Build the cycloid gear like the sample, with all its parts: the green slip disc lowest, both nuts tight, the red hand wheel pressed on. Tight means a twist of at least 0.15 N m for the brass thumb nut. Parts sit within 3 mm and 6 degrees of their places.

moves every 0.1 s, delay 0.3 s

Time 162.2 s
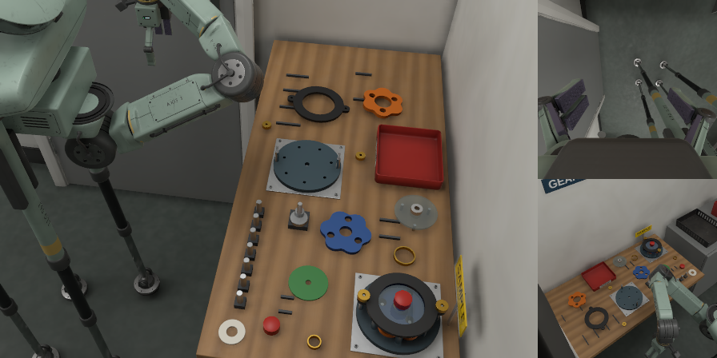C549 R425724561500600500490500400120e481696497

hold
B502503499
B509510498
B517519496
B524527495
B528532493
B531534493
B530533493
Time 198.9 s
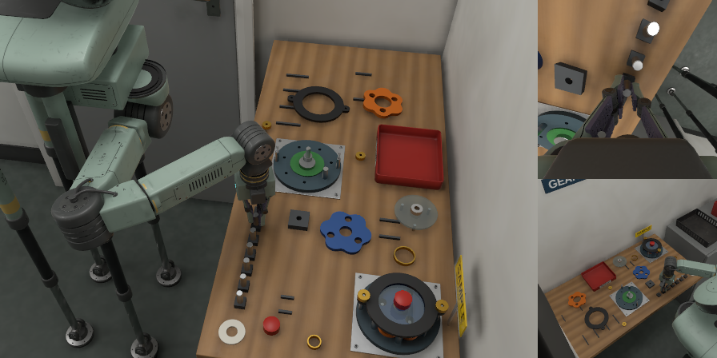C549 R489770462500600500402500480011e410716419

R500498500
hold
hold
R500491500
R501480500
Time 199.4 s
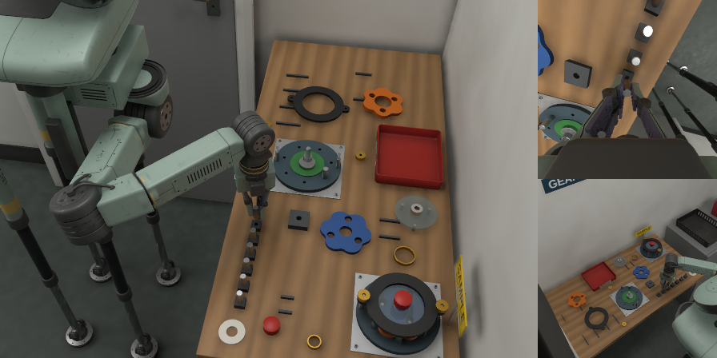C549 R489764462500600500402500480011e410714420

R504467504500499500500
R509461509500496500500
R520470521500490500500
R531486532500486501500
R537496537500483501500
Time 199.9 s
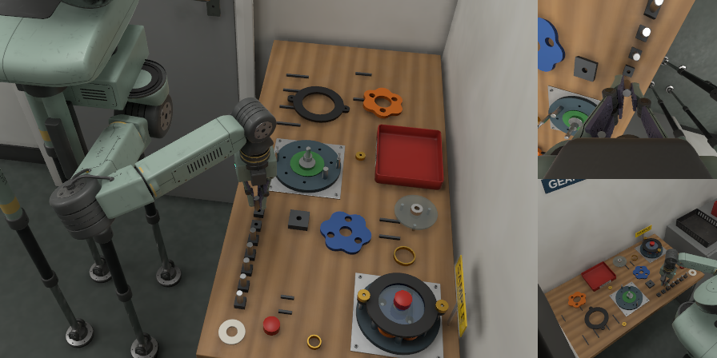C549 R491753464501600500402501479011e412710420

R539499539500482500500
R539499539500482499500e557492512
R538500539500482499500e553493515
R538500539500482499500
R539501539500483499500
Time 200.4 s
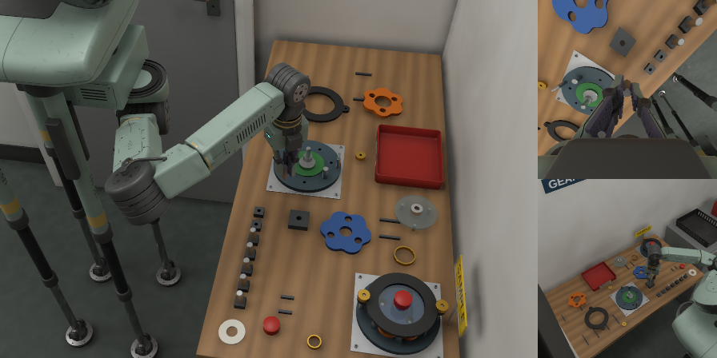C549 R508747482499600500412499452011e438702423

R539501539501483499500
R537501536501483499500
R531505531500485499500
R525513526500488499500
R516522515500493499500
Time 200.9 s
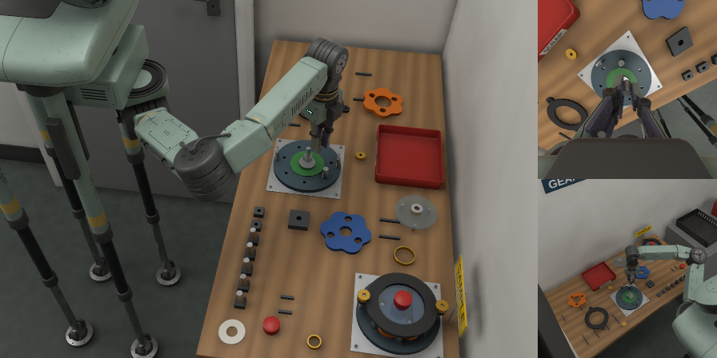C549 R529747503499600500433499426011e468700435

R507530506
R501532500501499499500
R500530499
R500523500
R500517500
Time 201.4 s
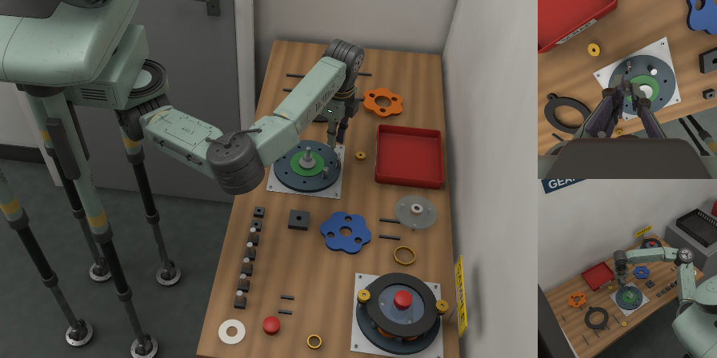C549 R538758513500600499444499417011e482704443

R500507500
hold
hold
R500500500
hold
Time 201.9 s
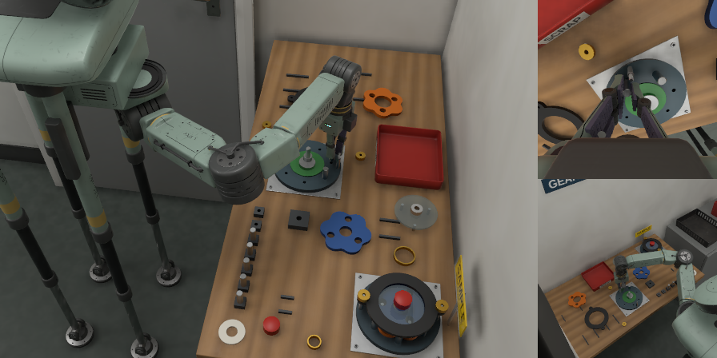C549 R538767513500600500445500417011e482710442

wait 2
R500502500
R500504499
R500504499
R500504500
R500506500
R500507500
R500505500
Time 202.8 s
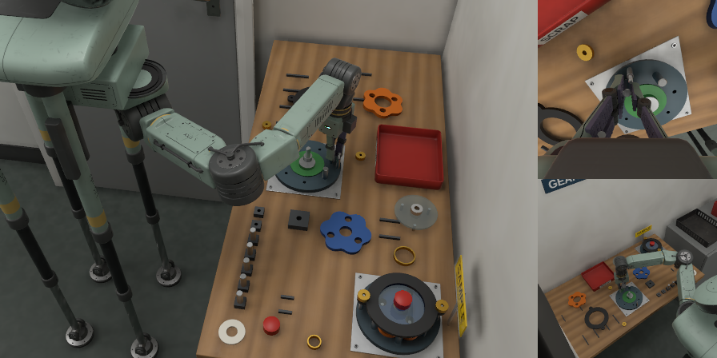C549 R538768512500600500445500417011e482711442

R500503500
hold
hold
R500501500500500500514
R500501500499500500508
hold
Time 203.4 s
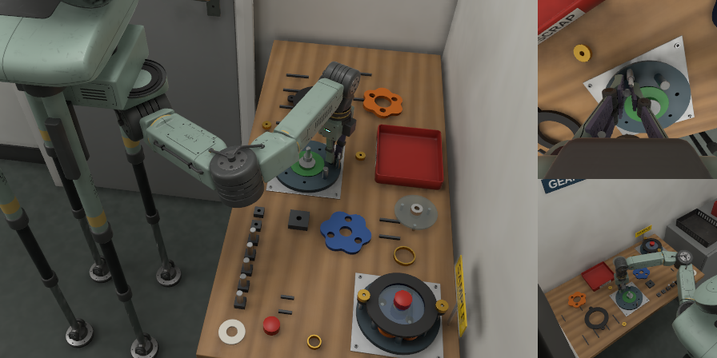C549 R538771512500600500445500417011e482712441

hold
hold
hold
hold
hold
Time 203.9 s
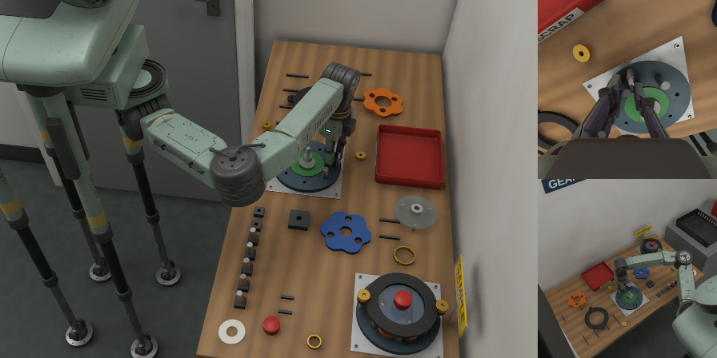C549 R538771512500600499445499417019e482712442

R500492500
R500481500
R499469499500501500500
R496462495500502500505
R486467484500507500500
R476479472501512500500
R470489464501515501500
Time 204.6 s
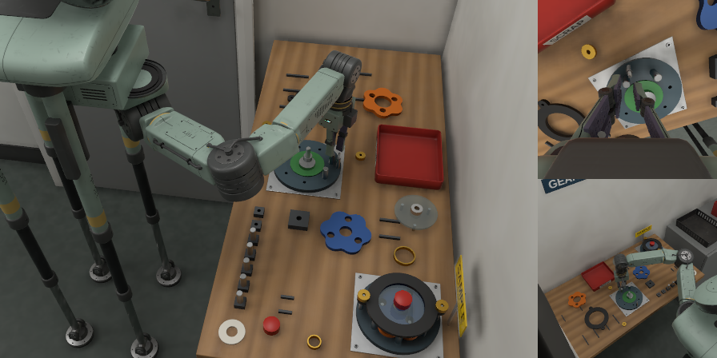C549 R537761512500600499444499417019e482708442

R468497462500516501500
R467500461500516501500
R466501460500516501500
R466501461500516501500
R466501460500517500500
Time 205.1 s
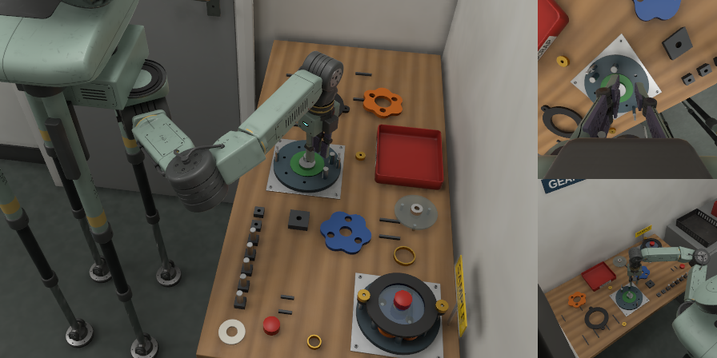C549 R522752493501600500424500436024e459703429

R467501460500517500500e446500490
R468500461500516501500e447501493
R467500460500517501500
R467501462500516501500
R470504465500514501500
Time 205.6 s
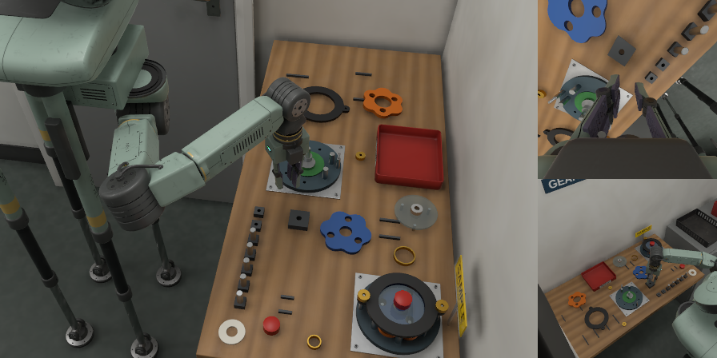C549 R506753473501600500409501460024e435704422

R474508469500513501500
R482516478499509501500
R490521488499505500500
R495519495
R498514498
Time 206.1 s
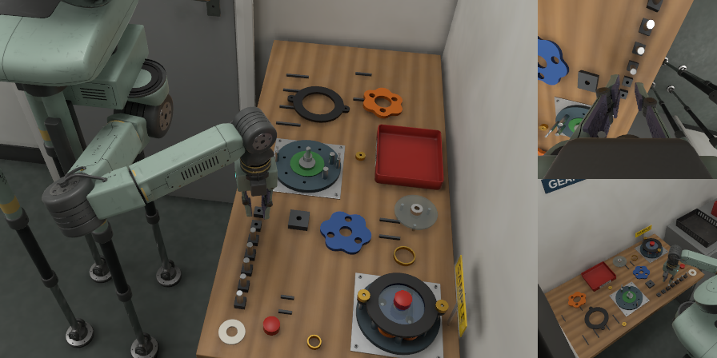C549 R490755454500600501401500486024e408709421

R500508500
hold
hold
hold
hold
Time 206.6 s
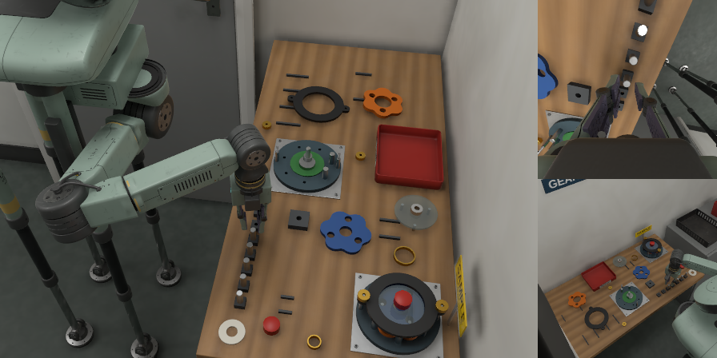C549 R488763452500600500401500488024e404714421

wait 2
R500506500500501501500
R500511500
R500513500
R500512500
R500511500
R500510500
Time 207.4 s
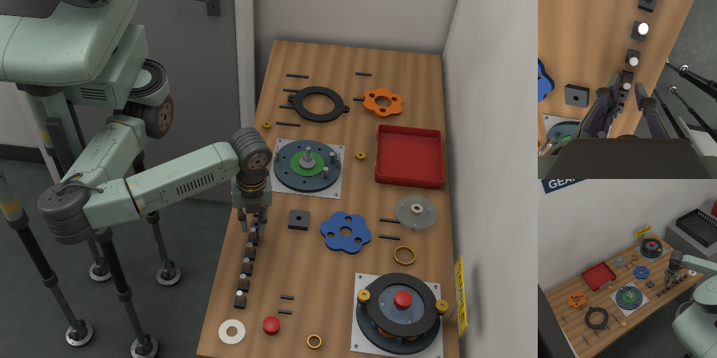C549 R488766452499600500401499489024e404714421

R500506500
R500503500
hold
hold
R500500500500500500476
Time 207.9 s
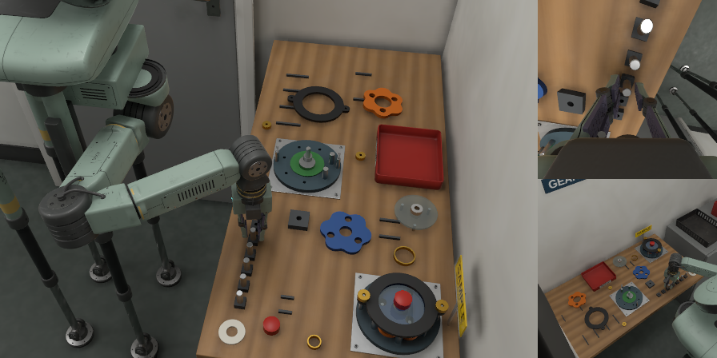C549 R488771452499600500401499489024e404717420

hold
hold
hold
hold
hold
hold
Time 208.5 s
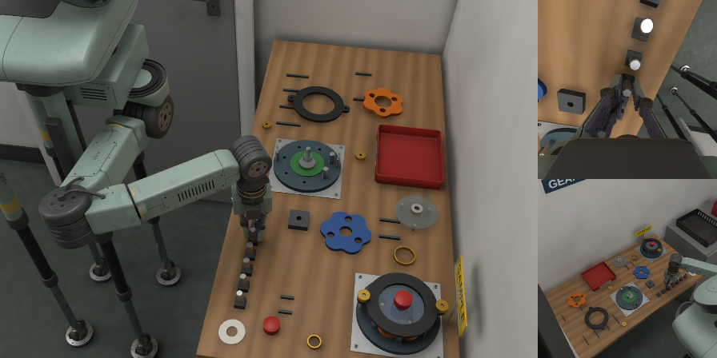C549 R488771452499600500401499489013e404717420

hold
R500498500
R500491500
R500484500
R500483500
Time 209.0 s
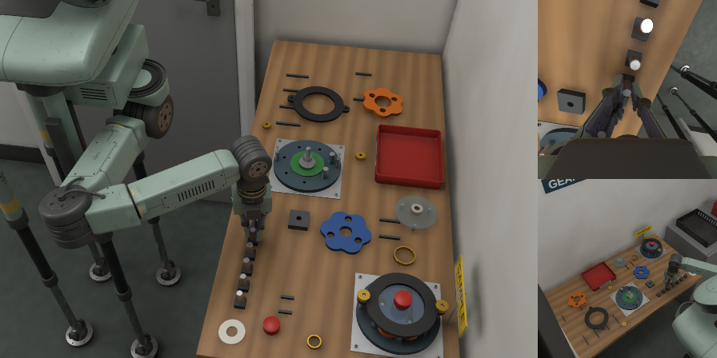C549 R488771452499600500401499489011e404717420

R500485500
R500492500
hold
R500500500
hold
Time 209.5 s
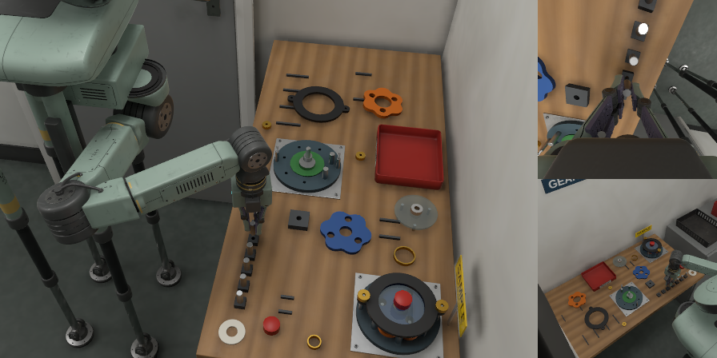C549 R488763452500600500401500489011e404713421

R500498500
R500491500
R500482501
R502469504
R504462510
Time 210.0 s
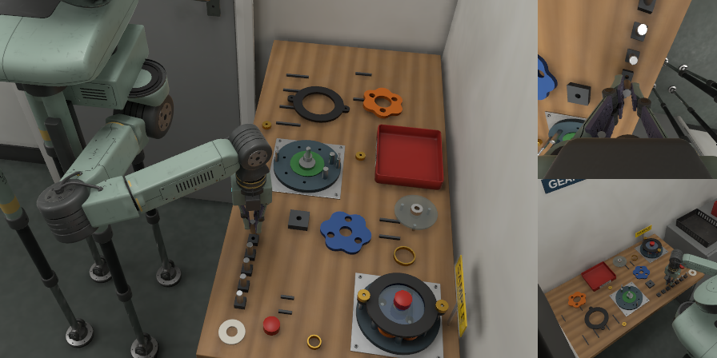C549 R488763452499600500401499489011e404713421

R510471526
R517485541e532476502
R520495547
R520499549
R520500550
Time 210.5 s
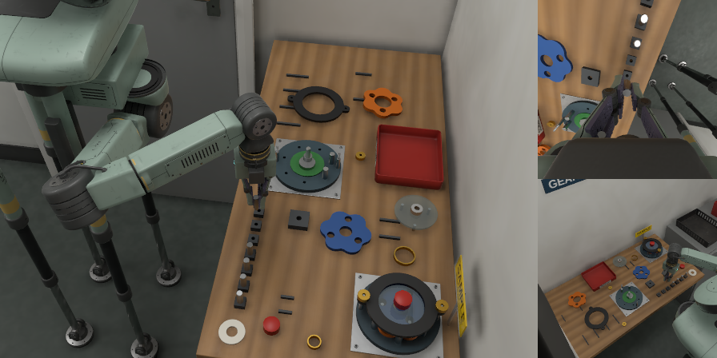C549 R492747463499600499401499489011e413702422

R520500550e552497504
R520501550e554499507
R520501550e557502511
R520500549e557504515
R520500549e554501520
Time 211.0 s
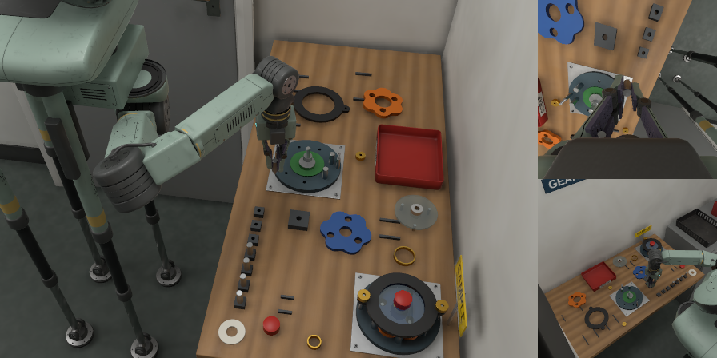C549 R502747487499600499401499489011e434695425

R520500549e555505523
R519501548e551505526
R516507540
R513514531
R508522519
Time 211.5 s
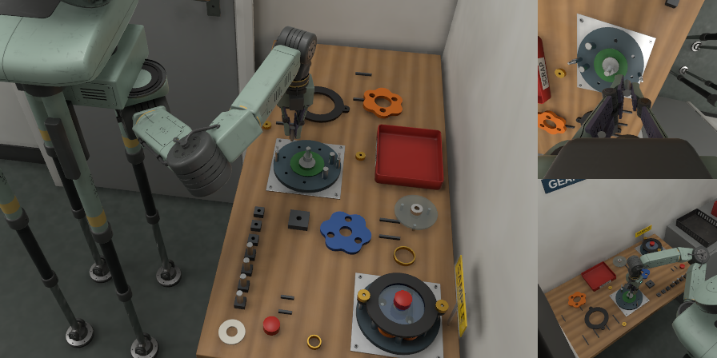C549 R513747517499600499401499489011e471696438

R504528509
R502530503
R501529500
R500524499
R499515500
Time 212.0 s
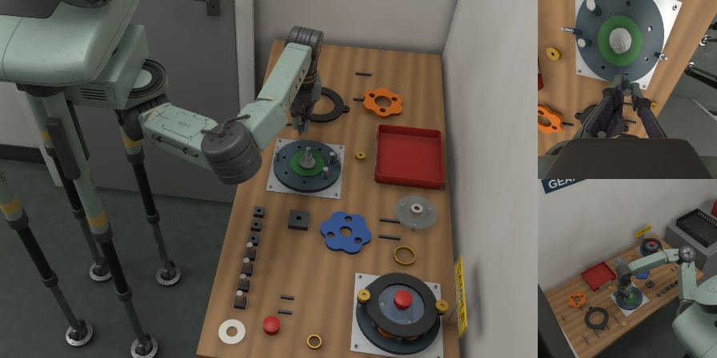C549 R517758527499600500401499489011e480698445

R499507500
R500502500
hold
hold
hold
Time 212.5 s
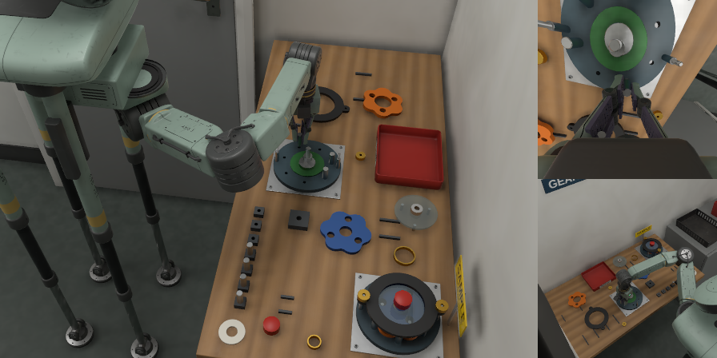C549 R517767527499600500401499489011e481703444

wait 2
R500501500
R500503500
R500504500
R500504500
R500505500
R500506500
R500505500
R500503500
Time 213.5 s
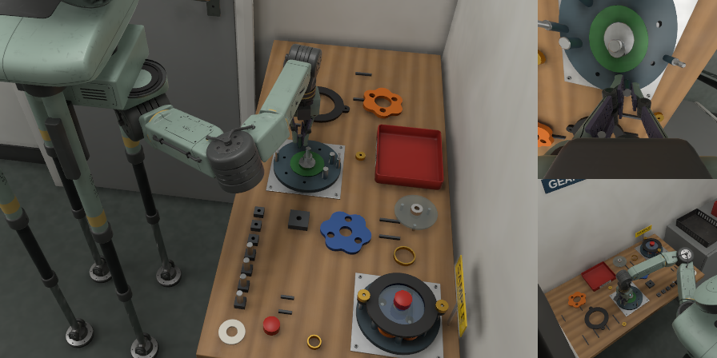C549 R517768527499600500401499489011e482704444

hold
hold
R500500500500499500514
R500500500500499500508
R500500500500500500500
hold
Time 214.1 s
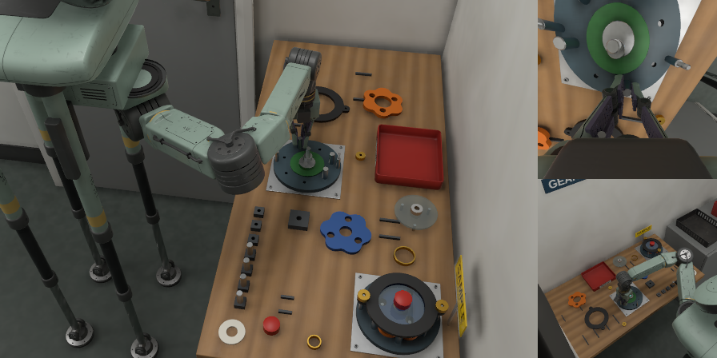C549 R517771527499600500401499489011e482705444

hold
hold
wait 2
R500492500
R500481499
R499469498
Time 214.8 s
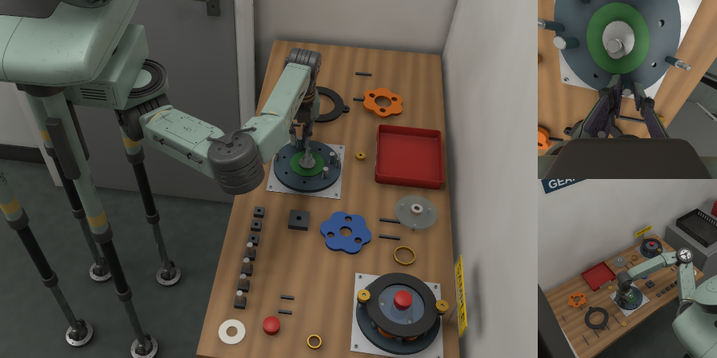C549 R517771527499600500401499489019e482705444

R498462494500501500505
R492468480500502500500
R487479465500503500500
R484490455500504500500
R482498452500504501500
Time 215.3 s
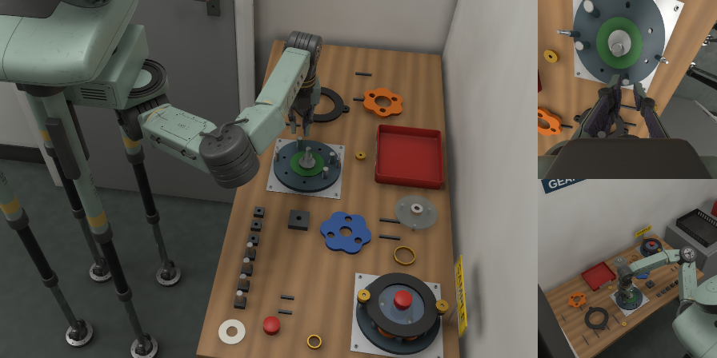C549 R516756524500600500401500490022e479699443

R482501453500504501500
R482501452499504501500
R482500452499504501500
R482500452499505500500
R481501451500505500500
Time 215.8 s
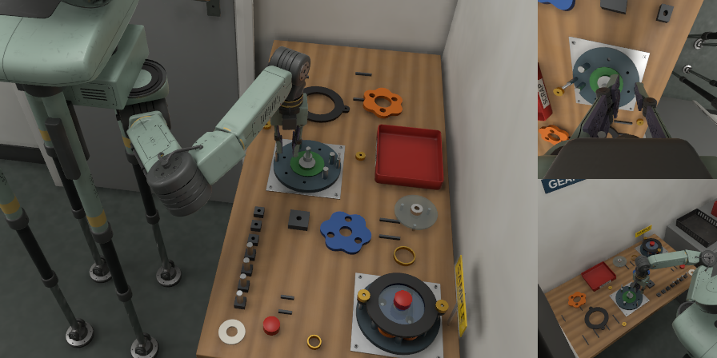C549 R507753499500600501400500497024e456702428

R482501451500504501500e448504493
R482501452499504501500e448494499
R482500453499505500500e453498502
R482500451499505500500e454499504
R483501453499504500500e458493508
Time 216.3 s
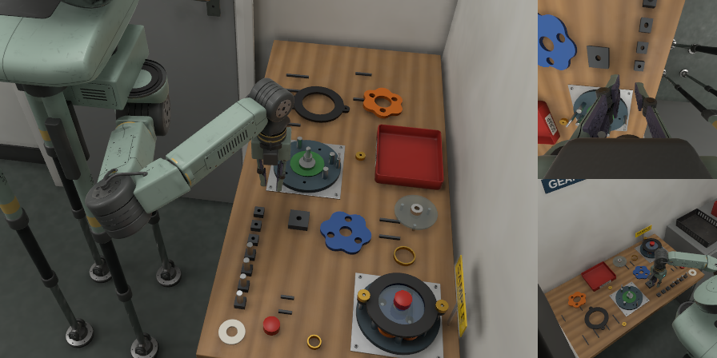C549 R498753473500600501400500505024e429708420

R484503456499504500500e464498507
R486507463500503500500e474508504
R490515474500502500500
R494522485
R498520494499501501500
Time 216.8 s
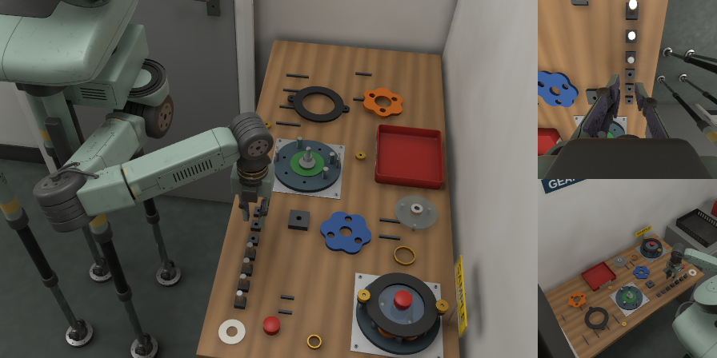C549 R489754448501600500401500514024e404707422

R500515498
R500507500
hold
hold
hold
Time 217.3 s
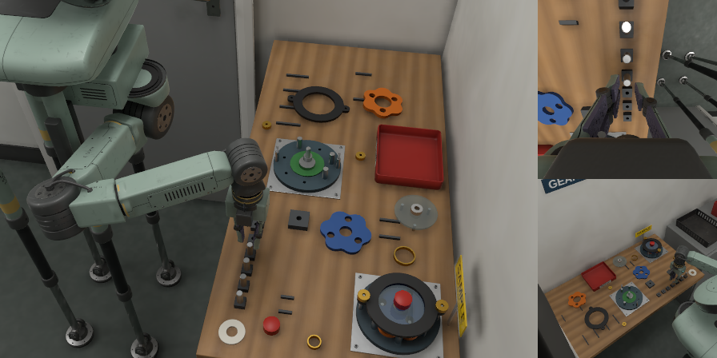C549 R486763442500600500401499516024e399713422

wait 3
R501506500
R501512500500500499500
R500514500
R499513500
R500511500
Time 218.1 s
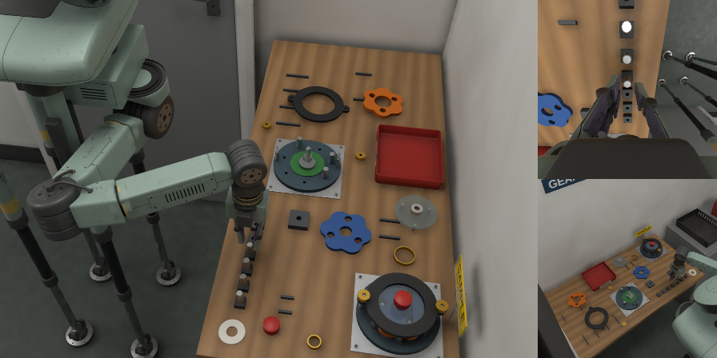C549 R487764442500600500401500516024e399713422

R500510500
R500507500
hold
hold
R500500500500500500476
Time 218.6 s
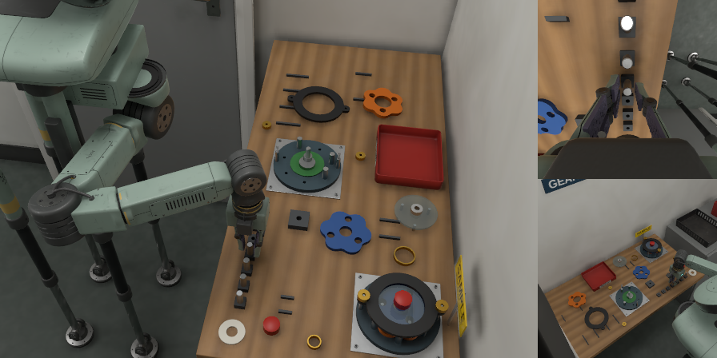C549 R487771442501600500401500516024e399717421

hold
hold
hold
hold
hold
hold
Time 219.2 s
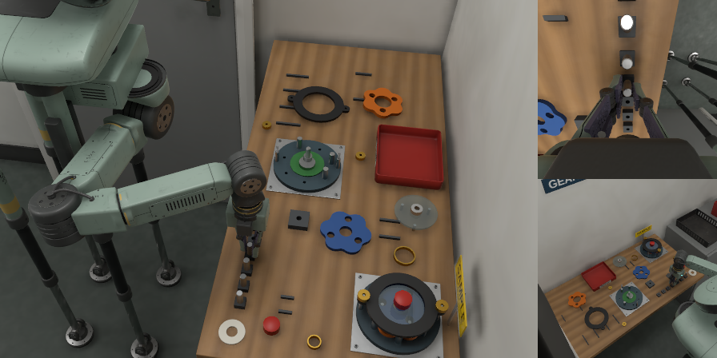C549 R487771442501600500401501516013e398717421

hold
R500498500
R500491500
R500484500
R500483500
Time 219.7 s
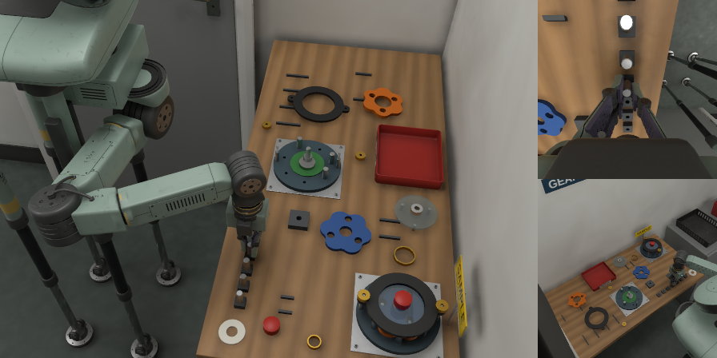C549 R487771442500600500401500516011e398717421

R500486500
R500491500
R500497500
hold
hold
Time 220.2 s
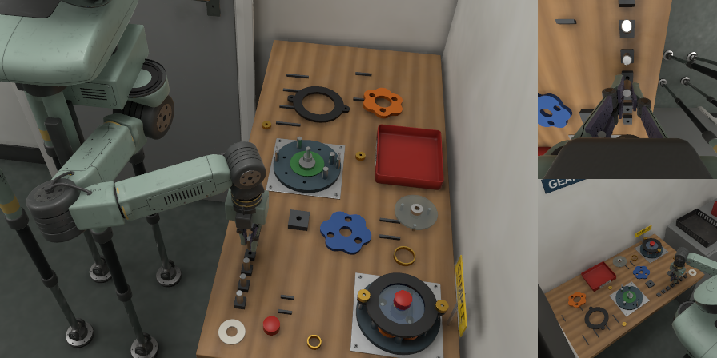C549 R487764442501600500401501516011e399714422

R500491500
R501481503
R506477515
R511479529
R515488542
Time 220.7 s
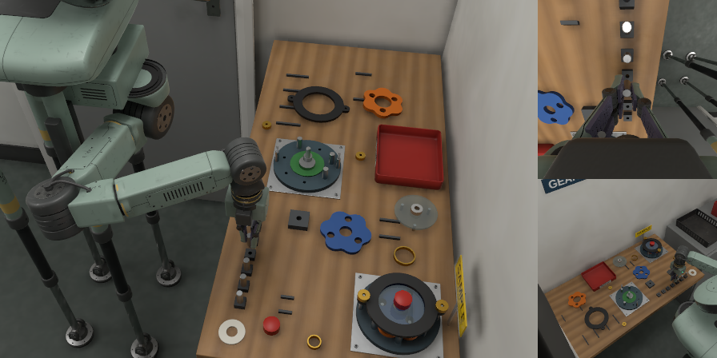C549 R487761442501600500401501516011e399713422

R517497548
R519500552
R519500551
R519500550
R518500551
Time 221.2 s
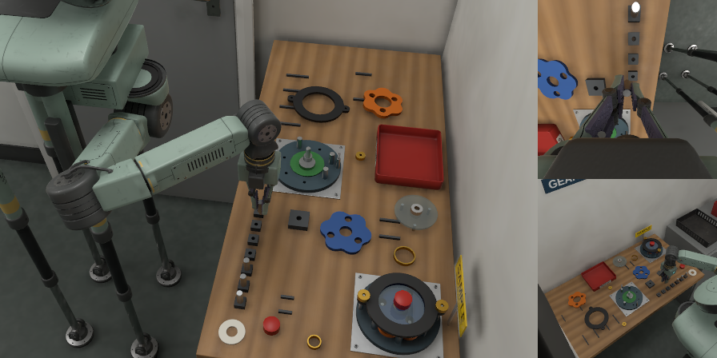C549 R495754465500600499401500516011e416703422

R519500552e555497507
R518501550e555501509
R516507544e550503511
R512513534e542514508
R508521522e529520503
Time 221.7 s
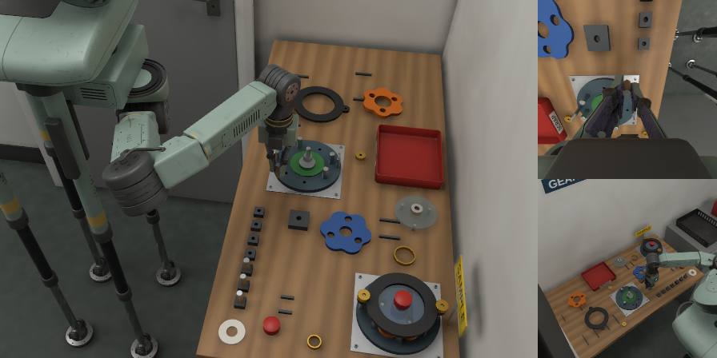C549 R503754490500600500401500516011e438697424

R504526509
R501523503
R500515501
R500508500
hold
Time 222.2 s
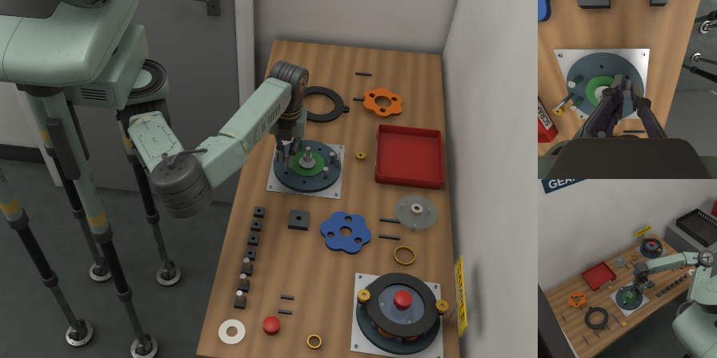C549 R508764503500600500401500516011e457703428

hold
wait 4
R500502500500500501500
R500503500
R500504500
R500504500
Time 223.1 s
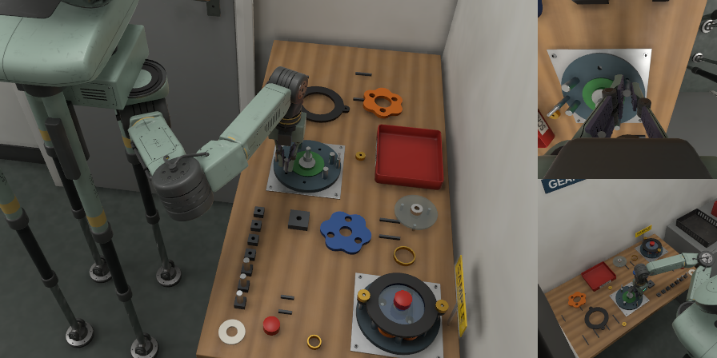C549 R508767503501600500401501516011e458705428

R500505500
R500506500
R500505500
R500503500
hold
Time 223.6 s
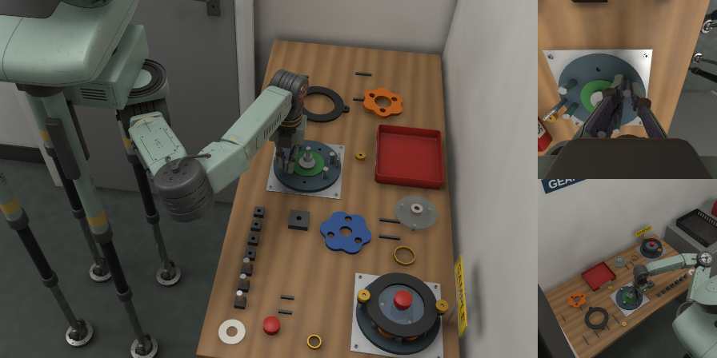C549 R508769503500600500401500516011e458706428

hold
hold
R500500500500500500515
R500500500500500500508
hold
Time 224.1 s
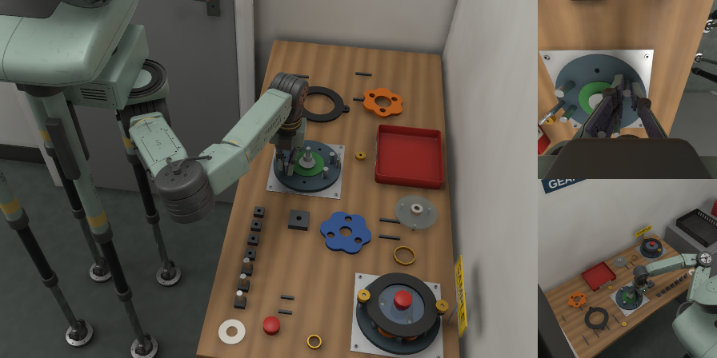C549 R508771503500600500401500516011e459707428

hold
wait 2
R500491500
R499480498
R496473487
R492473474500500500505
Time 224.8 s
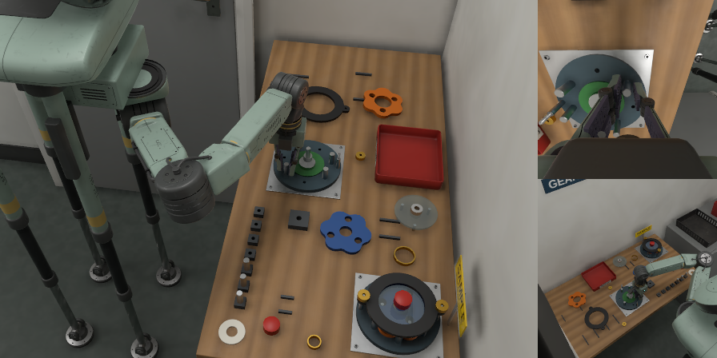C549 R508770503500600500401500516019e458706428

R487483461
R484495452
R482500447
R482501447
R483501448
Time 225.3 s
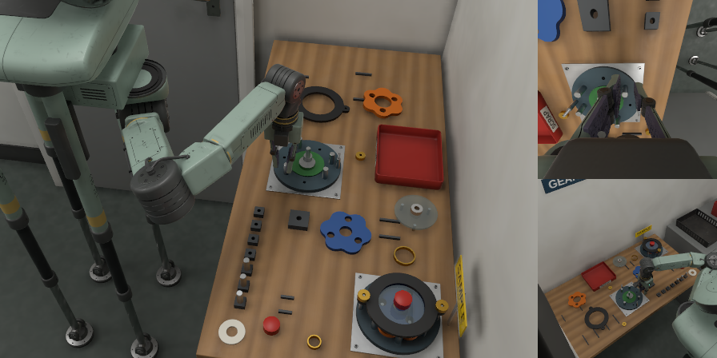C549 R505759493500600500401500516024e446704424

R483501448
R482500447e452498504
R482500447e454493507
R483500449e463502506
R484501451e470505506
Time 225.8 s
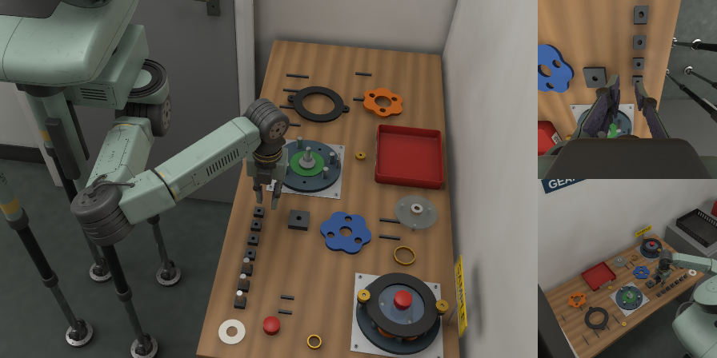C549 R496759464500600501401500516024e418713419

R487502458e476493508
R489504467e481489508
R493508480
R498511492
R500507497
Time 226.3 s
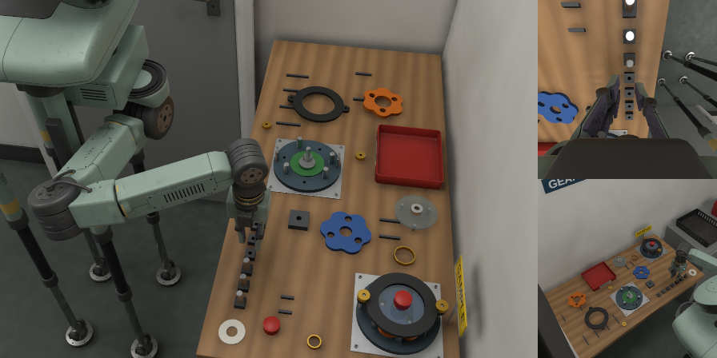C549 R487759437500600501401500516024e399712422

R500502500
hold
hold
hold
R500500500
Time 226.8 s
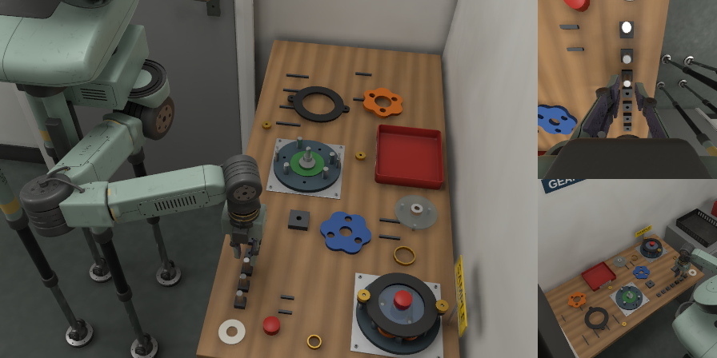C549 R485763431500600500401500516024e396712423

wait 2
R500506500
R500512500
R500514500
R500512500
R500511500
R500510500
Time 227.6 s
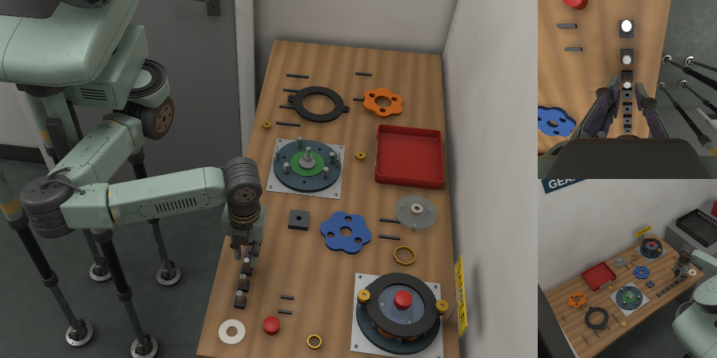C549 R485765431500600500401500516024e396713423

R500506500
R500502500
hold
R500500500500500499476
hold
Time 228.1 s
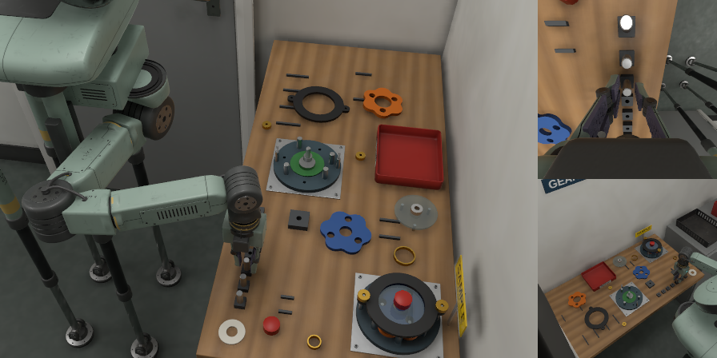C549 R485771431500600500401500516024e395716423

hold
hold
hold
hold
hold
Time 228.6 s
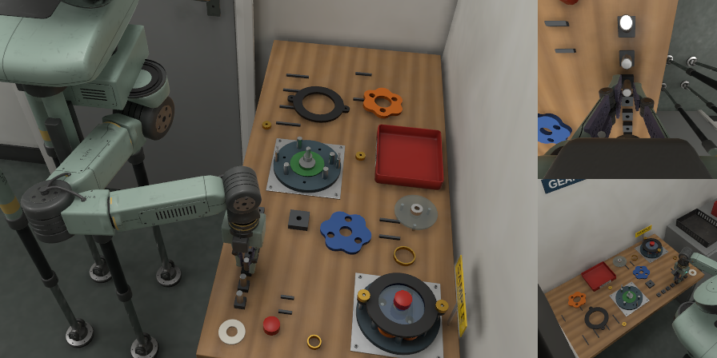C549 R485771431501600500401501516014e395716423

hold
R500496500
R500487500
R500482500
R500484500
